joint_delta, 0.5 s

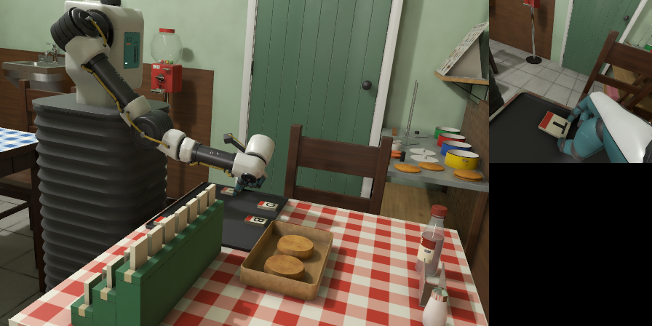R joints 39 -6 46 -145 99 103, 450 36 19, -38 2 -92, 1 100 2, 20, tips 16 20 125, 15 67 125, 6 44 72, -10 40 64, -21 39 58. Torso joints 340. Base. Camera 853 -1178 498, -29 91 -29, 94 33 7

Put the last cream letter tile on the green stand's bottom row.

R474516590522543513484t499512498i502490498m500500494r500500495l500500497 B500500500
